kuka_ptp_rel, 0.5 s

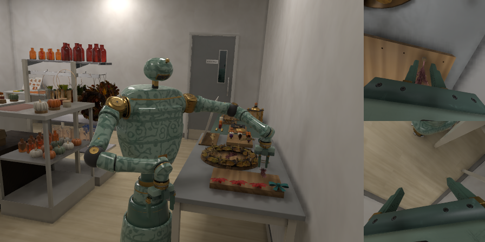R joints 54 39 -71 100 91 -104 89, 434 -194 29, 0 0 -100, 0 100 0, 110. L joints 72 73 -84 79 111 -87 -18, 441 531 95, -1 0 -100, 76 65 0, 30. Torso joints 375. Base. Camera 1324 -789 683, -77 60 -22, 61 79 4

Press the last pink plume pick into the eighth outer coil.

L: PTP_REL {A1 -4.23, A2 -2.91, A3 -0.36, A4 -4.07, A5 -2.43, A6 5.88, A7 -3.73}
